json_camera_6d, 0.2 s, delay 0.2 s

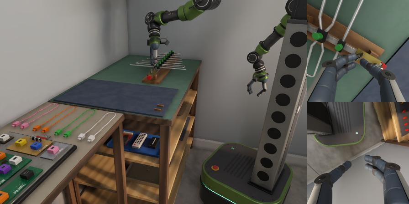R 659 -59 1516, -9 87 49, -76 -38 53, 30, tips 0 -24 146, 12 23 147, -12 23 147. L 5 -225 1340, -2 90 43, 13 43 -89, 7, tips 0 13 145, 12 -12 146, -12 -11 146. Base. Camera 1260, 0 -91 -42
{"right": {"position": [0.659, -0.059, 1.516], "rotation": [-0.647, 0.321, -0.692, -0.757, -0.382, 0.530], "gripper": 0.030, "thumb": [0.000, -0.024, 0.146], "index": [0.012, 0.023, 0.147], "middle": [-0.012, 0.023, 0.147]}, "left": {"position": [0.005, -0.225, 1.340], "rotation": [0.992, -0.041, 0.122, 0.128, 0.428, -0.895], "gripper": 0.007, "thumb": [0.000, 0.013, 0.145], "index": [0.012, -0.012, 0.146], "middle": [-0.012, -0.011, 0.146]}, "base": [0.000, 0.000, 0.000]}

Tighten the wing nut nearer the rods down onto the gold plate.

{"right": {"position": [0.659, -0.059, 1.516], "rotation": [-0.647, 0.320, -0.692, -0.757, -0.383, 0.530], "gripper": 0.030, "thumb": [0.000, -0.024, 0.146], "index": [0.012, 0.023, 0.147], "middle": [-0.012, 0.023, 0.147]}, "left": {"position": [0.003, -0.224, 1.337], "rotation": [0.441, -0.378, 0.814, 0.898, 0.193, -0.396], "gripper": 0.008, "thumb": [0.000, 0.013, 0.145], "index": [0.012, -0.012, 0.146], "middle": [-0.012, -0.012, 0.146]}, "base": [0.000, 0.000, 0.000]}
